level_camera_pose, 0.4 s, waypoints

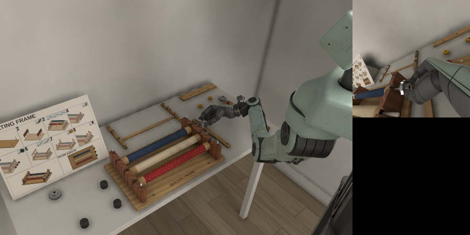R 174 983 1176, -73 37 -58, -55 18 81, 8, tips 19 38 148, 21 76 150, 8 54 76, -14 51 67. Base. Camera 1871, 2 63 78, 100 -4 0
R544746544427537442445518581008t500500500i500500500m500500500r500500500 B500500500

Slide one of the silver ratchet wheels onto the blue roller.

R542746543427536442444518581000t503516495i503481494m500499501r500499501
